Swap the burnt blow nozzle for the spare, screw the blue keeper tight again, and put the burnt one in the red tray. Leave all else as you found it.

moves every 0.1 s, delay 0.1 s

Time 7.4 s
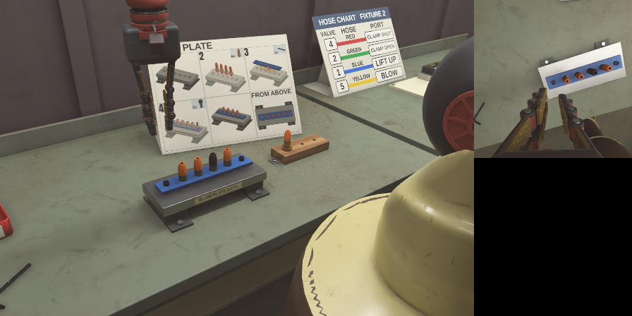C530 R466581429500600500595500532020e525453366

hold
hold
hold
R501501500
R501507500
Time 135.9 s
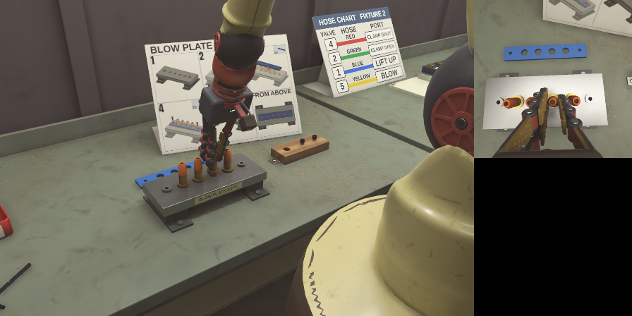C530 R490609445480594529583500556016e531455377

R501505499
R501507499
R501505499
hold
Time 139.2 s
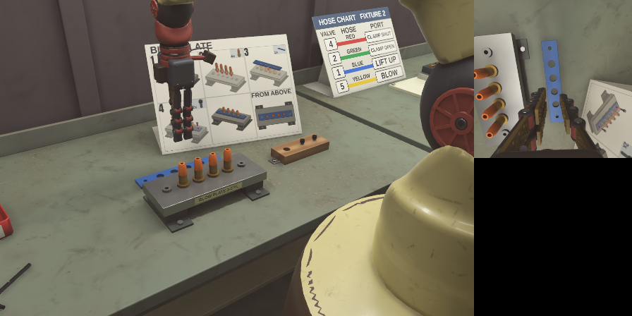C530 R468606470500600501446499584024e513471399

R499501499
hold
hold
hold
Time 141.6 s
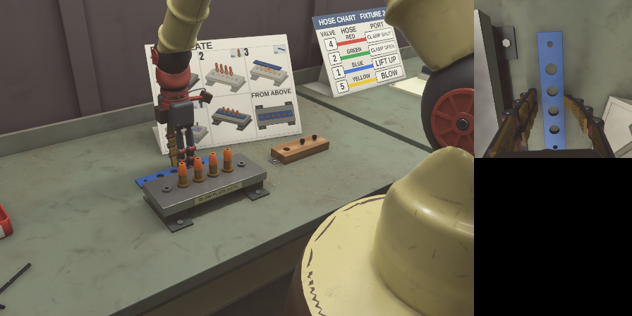C530 R467629470499600501444499583053e508486406

hold
hold
hold
hold
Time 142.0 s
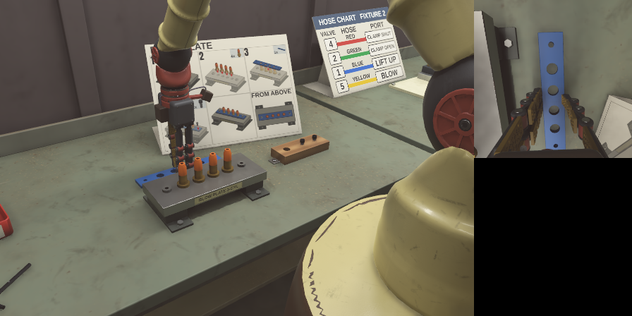C530 R467628470499600501444499583030e509485406

hold
hold
R501498498499500499529
R501493498
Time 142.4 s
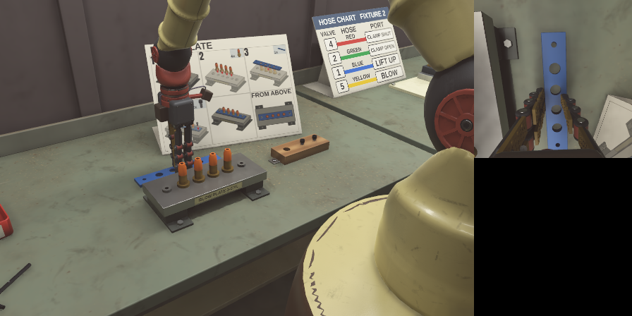C530 R467628470499600500444499583028e509485406

R499490500
R498490502
hold
hold
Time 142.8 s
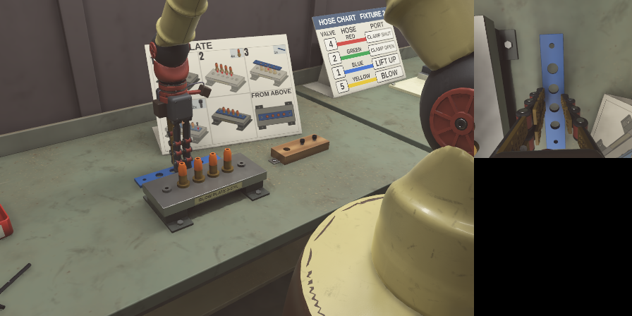C530 R466626471500600500444500583028e509484406

R500498499
hold
hold
hold
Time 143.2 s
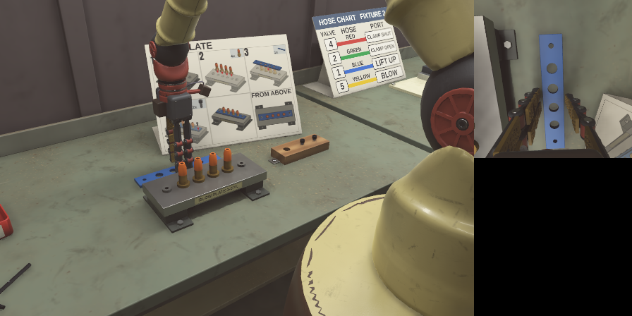C530 R466626471500600500444500583052e509484406

hold
hold
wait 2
R501503499
R501508498
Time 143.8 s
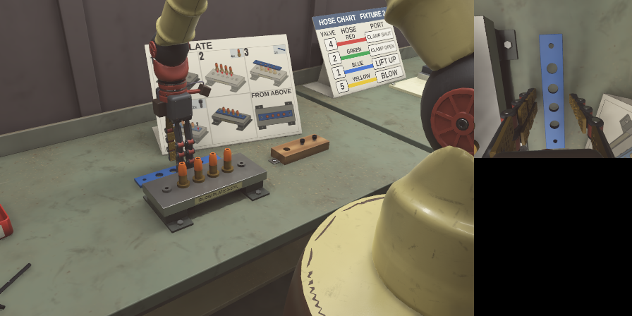C530 R466626471500600500444500583058e509485406

R501510498
R500506499
hold
hold
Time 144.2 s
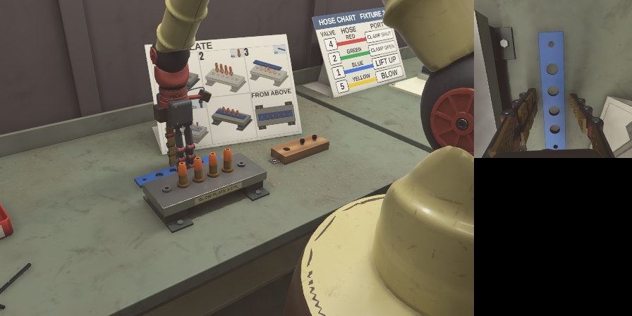C530 R466630471500600500444500583058e508487407

hold
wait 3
R500498499500500500470
hold
hold
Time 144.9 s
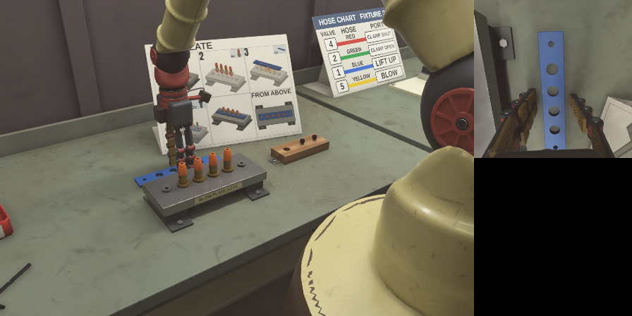C530 R466629471500600500444500583058e508487407

hold
hold
hold
hold
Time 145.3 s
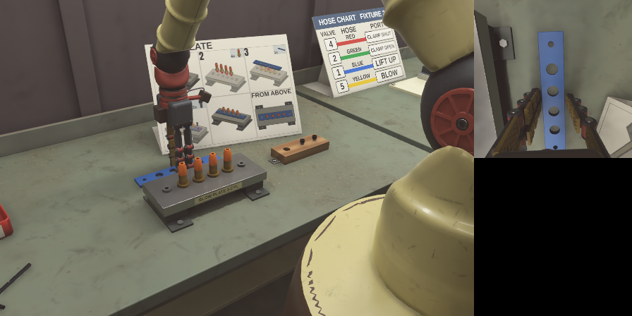C530 R466629471500600500444500583040e508487407

hold
hold
hold
hold
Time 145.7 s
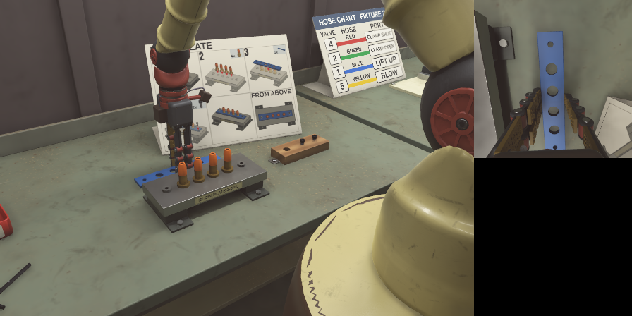C530 R466629471500600500444500583039e508487407

hold
hold
hold
R501490498
R501481498
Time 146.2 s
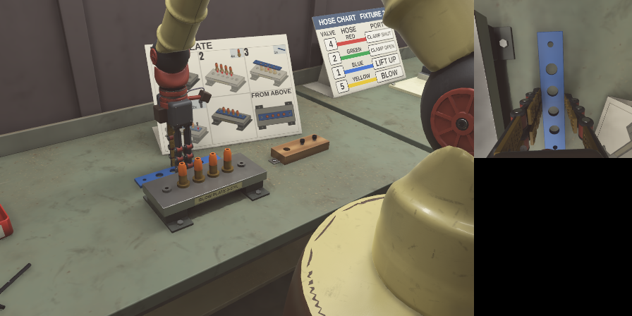C530 R466629471500600499444501583039e508486407

R501469497
R503462494
R508457489
R513456483
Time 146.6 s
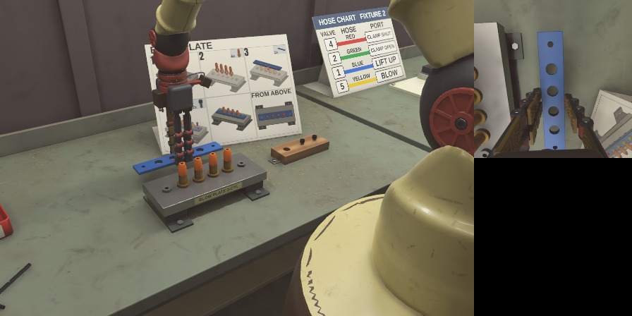C530 R468615469500600500444500583039e511476402

R518459476
R522464470
R525473465
R526479464
